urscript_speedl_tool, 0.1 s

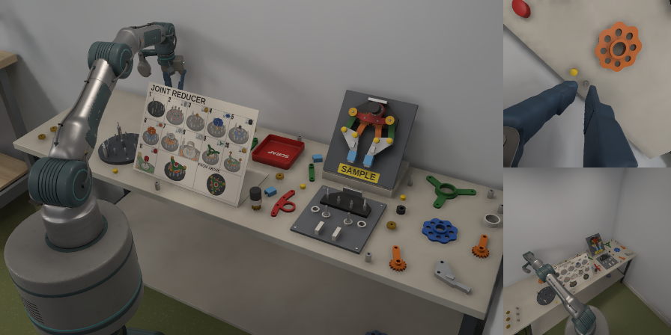R -352 974 1849, 1 100 6, -100 1 0, 17. Base. Camera 1911, -3 59 81, 100 5 0

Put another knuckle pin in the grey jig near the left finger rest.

speedl(in_tool([-0.011, 0.008, 0.055, 0.00, 0.00, 0.00]), a=5)
rq_move(206)
set_base([0.000, 0.000, 0.00])
